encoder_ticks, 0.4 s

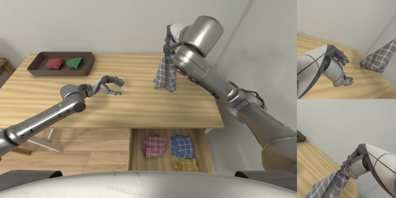R joints 44 29 -37 133 12 -100 52, 609 -86 1193, 37 7 -93, 91 18 37, 0, tips 17 40 135, 26 53 135, 7 53 136, -11 52 131. L joints 14 55 -39 118 58 -19 62, 561 157 982, -3 -88 -47, -100 5 -3, 50, tips 13 -18 134, 25 -84 136, 7 -83 136, -11 -84 132. Torso joints 834. Base. Head 0 56. Camera 126 2 1520, 56 0 -83, 0 -100 0
2553,2376,1626,3563,2190,909,2635,0,17,40,135,26,53,135,7,53,136,-11,52,131,2204,2678,1601,3393,2709,1835,2754,50,13,-18,134,25,-84,136,7,-83,136,-11,-84,132,834,0,0,2048,2049,2684

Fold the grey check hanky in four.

2544,2395,1655,3571,2278,973,2577,0,19,58,129,23,43,131,6,47,133,-11,52,131,2204,2678,1601,3393,2709,1835,2754,50,13,-18,134,25,-84,136,7,-83,136,-11,-84,132,834,0,0,2048,2049,2684
